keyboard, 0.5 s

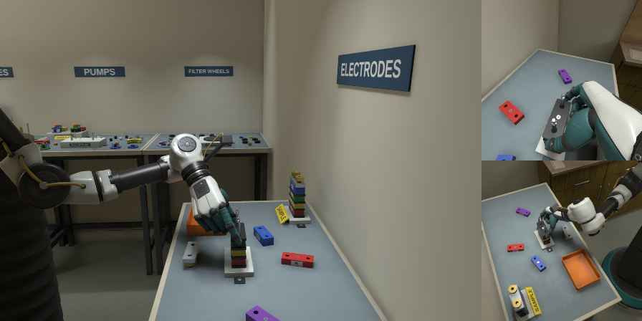R -12 344 690, 53 84 4, 6 1 -100, 51, tips 15 1 125, 15 91 126, 6 43 70, -10 40 62, -21 39 56. Base. Camera 432, 0 26 97, 100 0 0

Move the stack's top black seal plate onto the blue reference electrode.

> r26 s1 x15 middle 0 0 -5 ring 0 1 -3 little -1 1 -3
